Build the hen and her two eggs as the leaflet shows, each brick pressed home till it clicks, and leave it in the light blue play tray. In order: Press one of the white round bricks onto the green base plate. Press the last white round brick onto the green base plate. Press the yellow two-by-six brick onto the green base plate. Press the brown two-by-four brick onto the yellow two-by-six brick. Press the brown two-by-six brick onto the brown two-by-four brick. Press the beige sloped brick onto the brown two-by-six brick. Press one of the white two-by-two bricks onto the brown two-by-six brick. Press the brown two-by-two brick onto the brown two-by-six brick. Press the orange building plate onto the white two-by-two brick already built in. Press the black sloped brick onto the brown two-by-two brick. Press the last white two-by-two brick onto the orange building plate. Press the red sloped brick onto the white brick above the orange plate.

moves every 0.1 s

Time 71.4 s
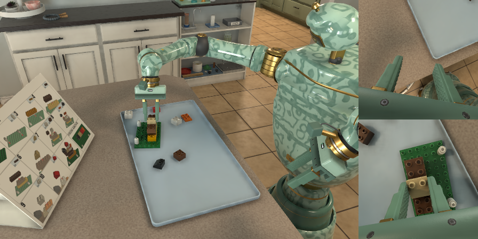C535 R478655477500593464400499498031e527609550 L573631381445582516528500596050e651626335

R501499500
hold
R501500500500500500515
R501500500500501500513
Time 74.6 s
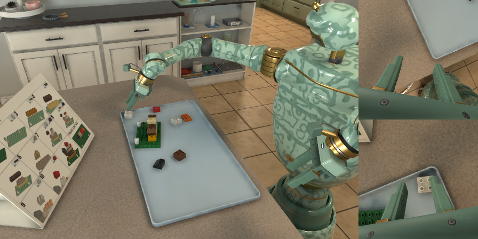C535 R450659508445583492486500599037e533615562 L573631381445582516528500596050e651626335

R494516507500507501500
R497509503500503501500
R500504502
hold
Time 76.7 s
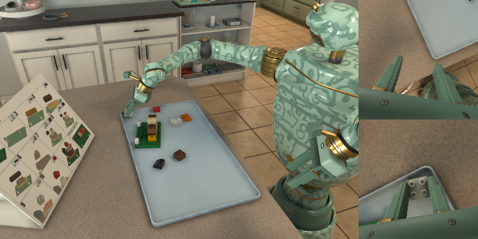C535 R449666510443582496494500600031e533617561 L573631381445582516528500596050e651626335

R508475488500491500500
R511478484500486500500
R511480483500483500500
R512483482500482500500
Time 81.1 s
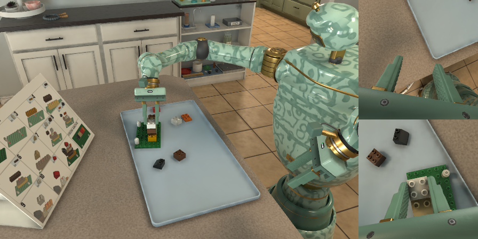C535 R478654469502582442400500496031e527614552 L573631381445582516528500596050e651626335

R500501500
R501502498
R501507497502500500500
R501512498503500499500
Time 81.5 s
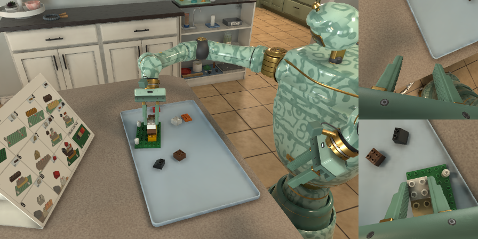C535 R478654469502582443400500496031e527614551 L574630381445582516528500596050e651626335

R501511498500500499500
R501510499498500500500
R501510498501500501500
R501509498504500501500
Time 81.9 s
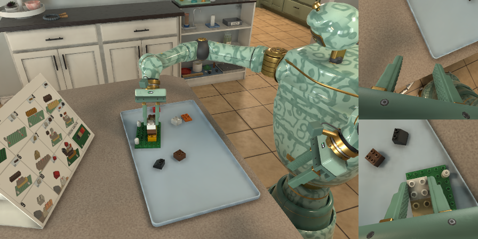C535 R478655469501582442400498496031e528615552 L574630381445582516528500596050e651626335

R501505499503500499500
R501501500500499498500
R501500500
hold
hold
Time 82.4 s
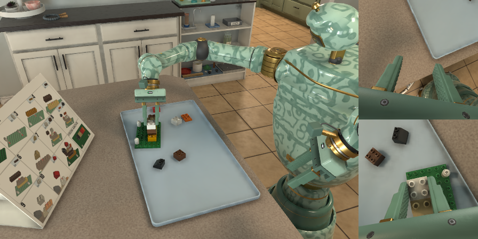C535 R478655469502582443400499496031e527614552 L573630381445582516528500596050e651626335

hold
R501500500500500499515
R501500500500500499513
hold
hold
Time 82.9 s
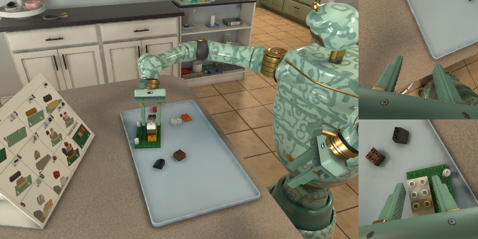C535 R478655469502582443400500496044e527614552 L573630381445582516528500596050e651626335

R501493500
R501481499
R504474496500503501500
R509475492500508501500
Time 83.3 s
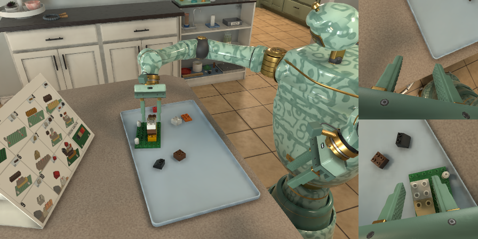C535 R479648468501582443400500497044e527612552 L573631381445582516528500596050e651626335

R514482488501512500500
R516490486502515500500
R516498484502517500504e501494501
R517502484501518500500e501495501
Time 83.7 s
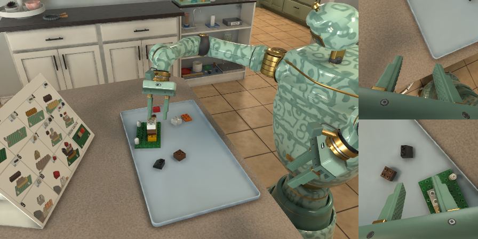C535 R485644462490583446402500518048e528609553 L573631381445582516528500596050e651626335

R517506485501518500500
R517508486501518500500
R517510485501518500500
R517512484501518500500
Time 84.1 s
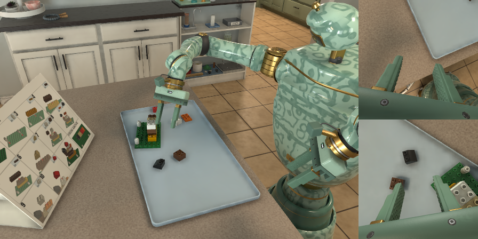C535 R493647455476584452410500544048e527609551 L573631381445582516528500596050e651626335

R517514485501518499500
R517517485501518499500
R516519485501517499500
R516521486501516500500
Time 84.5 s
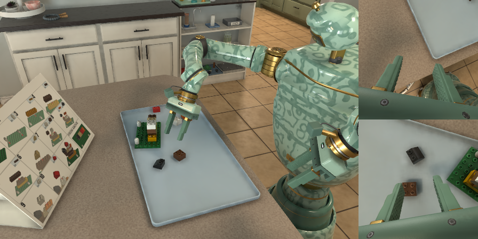C535 R500654449466585460424500565048e524609542 L573631381445582516528500596050e651626335

R513522490500512500500
R509521493500506500500
R505516497500503500500
R502507499500501500500
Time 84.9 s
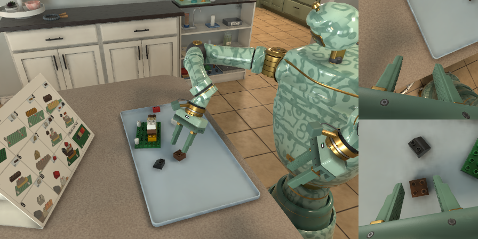C535 R503663445462586465433500574048e522613537 L573631381445582516528500596050e651626335

hold
hold
R500505499
R500511498
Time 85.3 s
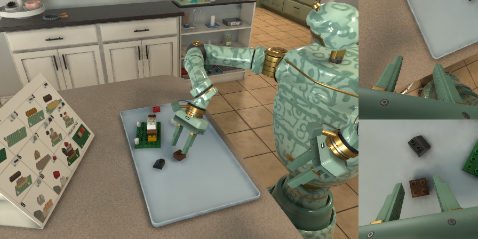C535 R504664445462586465433500574048e522613536 L573630381445582516528500596050e651626335

R500516499
R501518500
R501514500e500504499
R500507500
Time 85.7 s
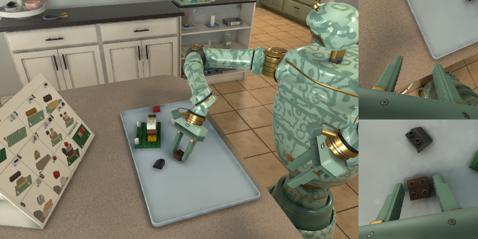C535 R504671445462586465433500574048e522616535 L573630381445582516528500596050e651626335

hold
hold
R501499501500499500460
R501499501500500500460
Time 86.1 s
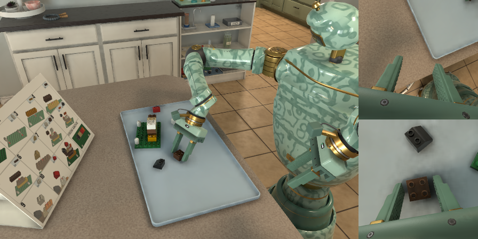C535 R503672445462586465432500574046e522616536 L573631381445582516528500596050e651626335

R501499500500500500460
R500500500500500500490
R500498500500500500490
R500487501500500500490
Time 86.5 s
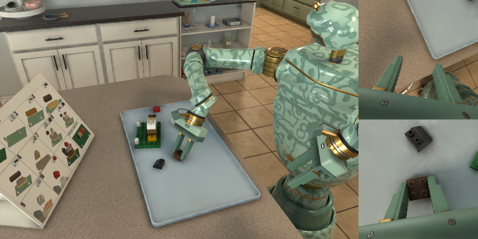C535 R504671445462586465432500574031e522616536 L573631381445582516528500596050e651626335

R498475503500499500500
R494466511500495500500
R489463519500490499500
R485465525500486499500
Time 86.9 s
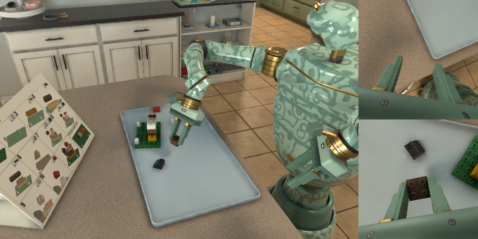C535 R500657450466586461425500566031e524611542 L573631381445582516528500596050e651626335

R482470528500483499500
R482474529500481500500
R482479530500481500500
R482482530500481500500
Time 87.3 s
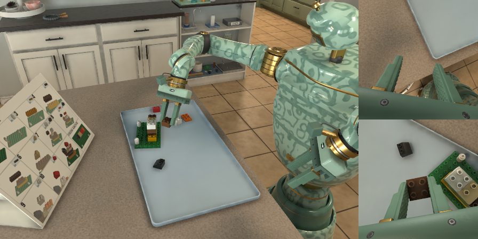C535 R492646463477586454410500544031e529608554 L573631381445582516528500596050e651626335

R482486529500480499500
R482489529500480499500
R482492529500481500500
R482496530500481500500
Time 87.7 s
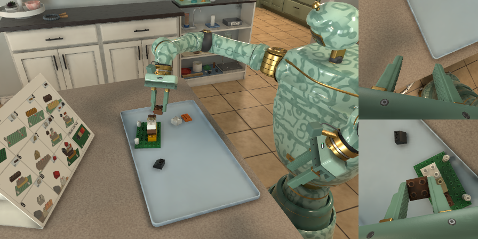C535 R484642475492585449401501517031e532608560 L573631381445582516528500596050e651626335

R483502529500482500500
R485511525500484500500
R488519521501488501500
R492523513501493500500
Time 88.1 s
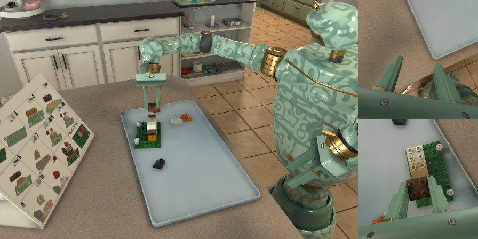C535 R478648485502586448400500496031e532610560 L573631381445582516528500596050e651626335

R497522506
R500514502
hold
hold
hold
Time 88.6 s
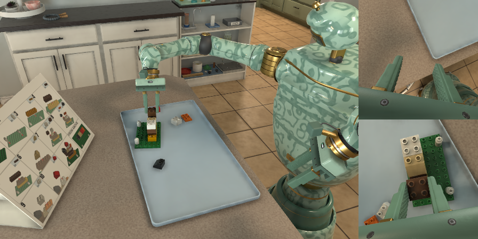C535 R477653486503586449400501496031e532612560 L573631381445582516528500596050e651626335

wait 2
R500502498500500501500
R500504496499499501500
R501505497
R500505500
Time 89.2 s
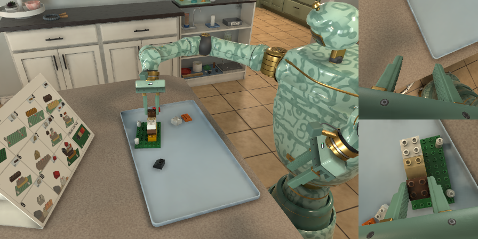C535 R477654485502585448400500495031e532612560 L573631381445582516528500596050e651626335

R499503499
R499502497
R500502497
R503501499
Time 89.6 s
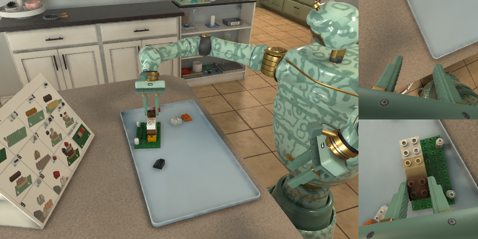C535 R477655484502585448400500495031e531612559 L573631381445582516528500596050e651626335

R503501502
R501501504
R499501503
R499501500
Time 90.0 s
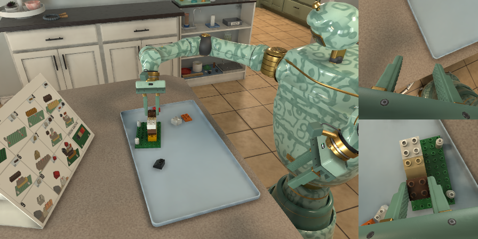C535 R477655485503585448400500495031e532613560 L574631381445582516528500596050e651626335

R500501498
R501501498
R501501500
R500502502
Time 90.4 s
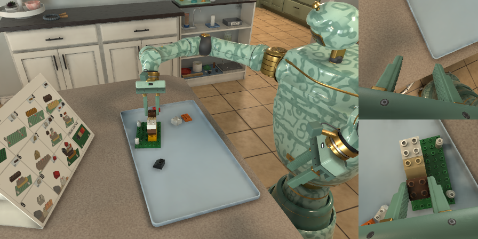C535 R477655485502585448400500495031e532612560 L573630381445582516528500596050e651626335

R500507500502500500500
R500512497504500499500
R500512497502500499500
R500510497499500500500
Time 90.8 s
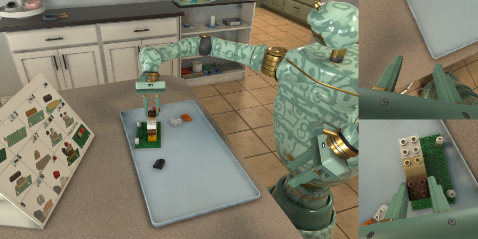C535 R477656485502586449400500495031e531613559 L574630381445582516528500596050e651626335

R500510498500500501500
R500509498503500501500
R500505499502500500500
R500501499499500499500
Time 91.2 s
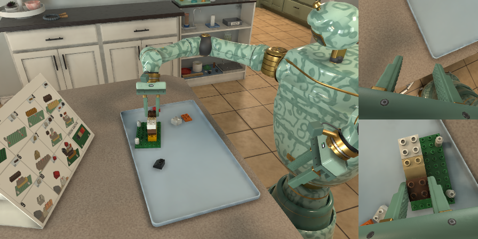C535 R477656485501587450400498495031e531613559 L574631381445582516528500596050e651626335

R500500499498500499500
hold
hold
R500500500499499499515
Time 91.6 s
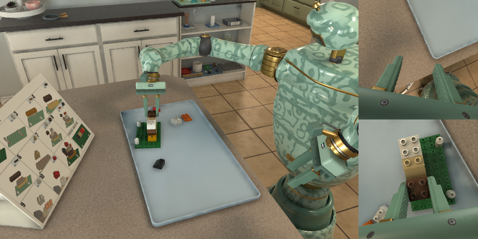C535 R477656485501586449400499496031e532613559 L574630381445582516528500596050e651626335

R500500500499499499513
hold
hold
R501497500
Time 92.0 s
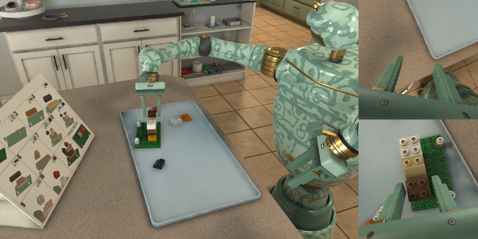C535 R477656484503586448400500495044e531613559 L573630381445582516528500596050e651626335

R501486500
R503475502e502487502
R515473510501497500500e507488510
R528479518502492500500
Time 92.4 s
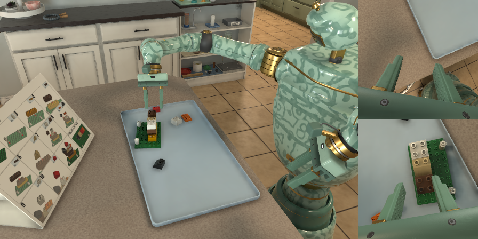C535 R481647487504586449400500492044e533609561 L573631381445582516528500596050e651626335

R537495525503488500500
R542510528503486500504
R543521528503486500500
R541525527503487500500
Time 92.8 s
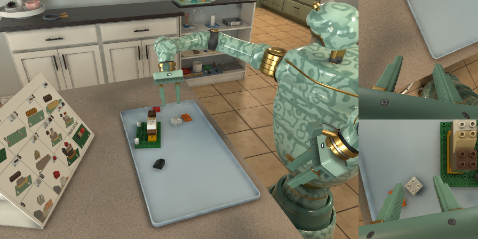C535 R496650497511588454403499475048e542611572 L573630381445582516528500596050e651626335

R538527525503488499500
R533527522503489499500
R525524516502492500500
R517518510501496500500
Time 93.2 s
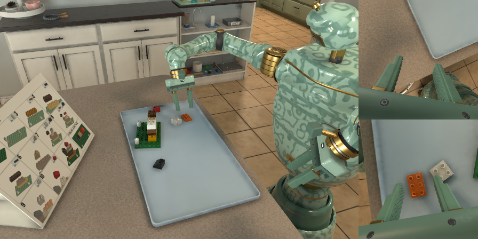C535 R510662506517590459408499461048e551614580 L573630381445582516528500596050e651626335

R509510505501498500500
hold
hold
hold
R500511501
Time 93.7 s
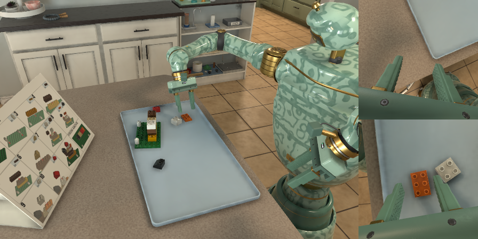C535 R512664507517590460408500460048e552615582 L573631381445582516528500596050e651626335

R500521501
R500520500
R500512500
R500506500
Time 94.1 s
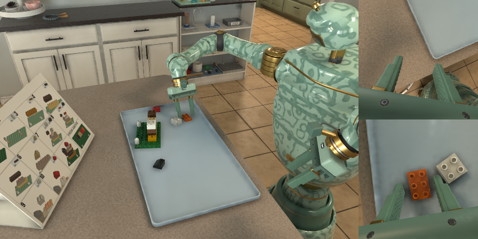C535 R511671507518590460408500460048e552616581 L573631381445582516528500596050e651626335

R500504500
hold
hold
R500499501500500500460
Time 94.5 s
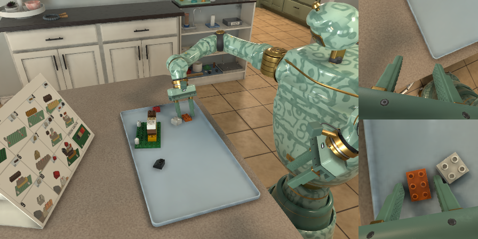C535 R511672507517590460408500460048e552616581 L573631381445582516528500596050e651626335

R500499500500500500460
R501500500500500500460
R501500500500500500490
R500497500500500500490
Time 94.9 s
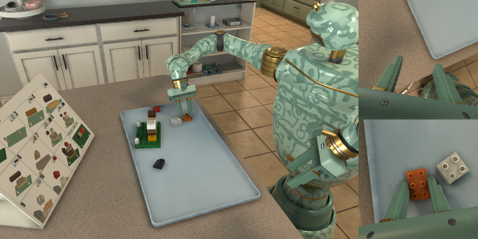C535 R511672507518590460408500460031e552616581 L573631381445582516528500596050e651626335

R499487499500500500490
R497475497500501500500
R491466489500503500500
R483461480500505500500
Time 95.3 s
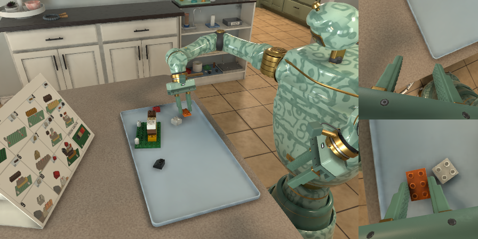C535 R510663505517590460408500462031e550615580 L574630381445582516528500596050e651626335

R476463472500507500500e474490478
R472467466500509500500e472487473
R469471463500510500500e472486470
R468475462500511501500
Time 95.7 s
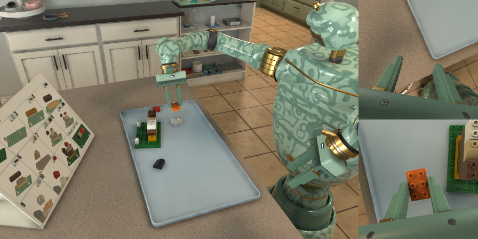C535 R498649492513590458404501473031e538610569 L573631381445582516528500596050e651626335

R465480460500512501500
R465485459500512501500
R467495460500512501500
R470505465500510502500
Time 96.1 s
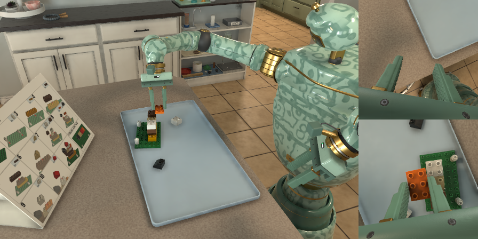C535 R484642475506590457401501490031e528605552 L573630381445582516528500596050e651626335

R480514477499506502500
R490518489499503501500
R497513497
R500506500
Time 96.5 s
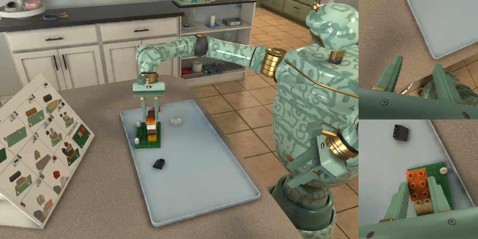C535 R478648468502590456400500495031e525608545 L573631381445582516528500596050e651626335

hold
hold
R500503501
R501505501500499500500
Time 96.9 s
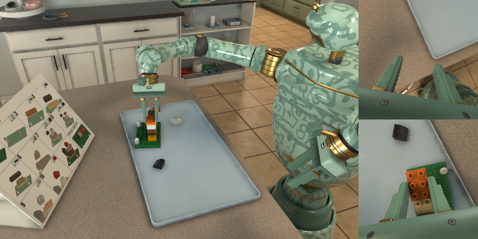C535 R478649468502590456400500495031e525608546 L573631381445582516528500596050e651626335

R502506501
R503505500
R500502501
R498501502
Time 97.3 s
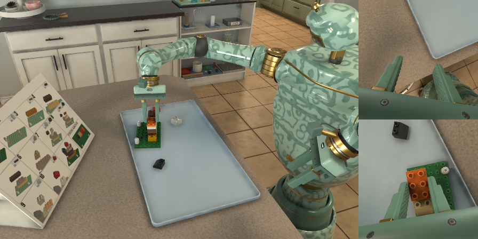C535 R479651468502590456400500495031e525609546 L573630381445582516528500596050e651626335

R497501500
R498500498
R501500499
R504500500
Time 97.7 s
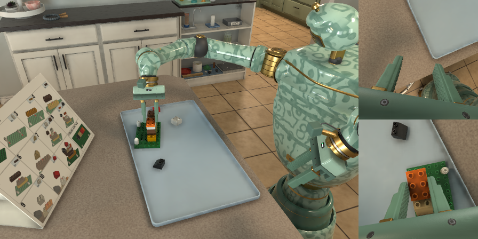C535 R478651468503590456400500495031e525609545 L573631381445582516528500596050e651626335

R503500501
R501501502
R498501501
R497501500
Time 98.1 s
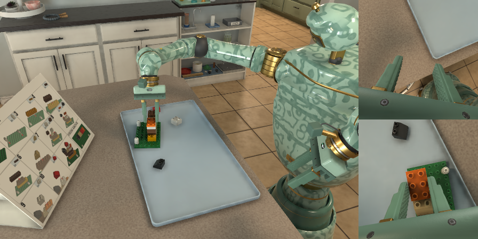C535 R478651468502590456400500495031e525609546 L573631381445582516528500596050e651626335

R500501500
R503501500
R503506500502500499500
R501511499503500499500
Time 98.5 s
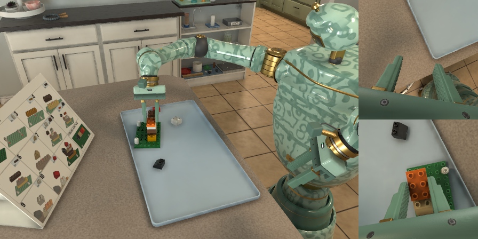C535 R478651468502590457400500495031e525609546 L573630381445582516528500596050e651626335

R500511499501500499500
R501508499498500500500
R501508499500500500500
R501508500503500501500
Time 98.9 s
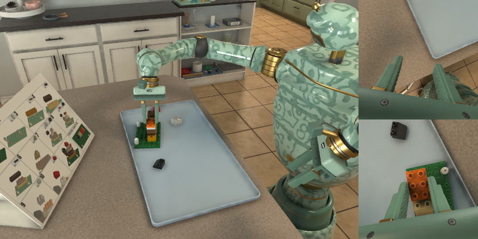C535 R478652468502590456400499495031e525609546 L574630381445582516528500596050e651626335

R501504500502500500500
R501500501500499498500
R501499501499499498500
hold
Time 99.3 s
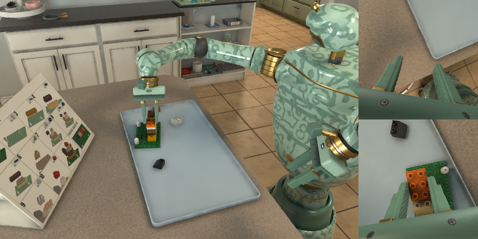C535 R478652468502590457400500495031e525609545 L573631381445582516528500596050e651626335

hold
R501499500500500500515
R501499500500501500512
hold
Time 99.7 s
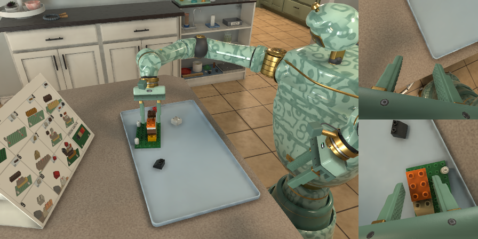C535 R478652468502590457400500495043e525609546 L573630381445582516528500596050e651626335

hold
R500493500
R500480499
R501472496500503500500
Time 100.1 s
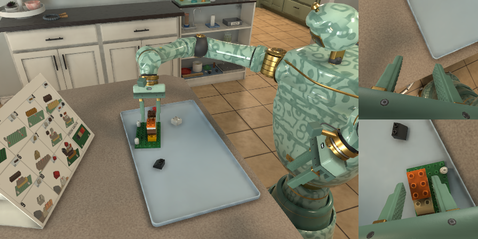C535 R478648468502590457400500495043e525608545 L573631381445582516528500596050e651626335

R502473493500509500500
R502480490501514500500
R502487489501517500500
R503494489501518500504e500493497
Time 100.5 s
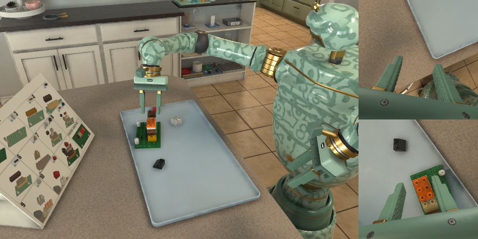C535 R479639464495590458401500513043e525604544 L573631381445582516528500596050e651626335

R503498490501519501500
R503500490501519501500
R502503490501519500500
R502503489501519500500
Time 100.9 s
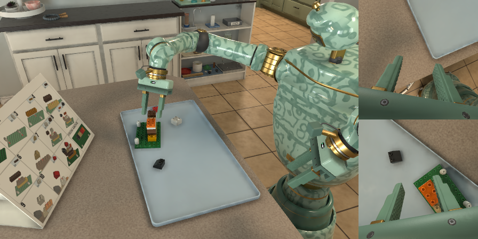C535 R480639460483591462408500540047e525602542 L573631381445582516528500596050e651626335

R502504490501519500500
R503504491501519500500
R503506491500519500500
R503506490500519500500
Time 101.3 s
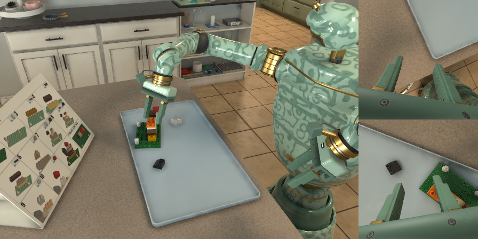C535 R481641455474592469423500564047e524602538 L573631381445582516528500596050e651626335

R502507490501519500500
R502507490501519500500
R503508491501518499500
R503508491500518499500
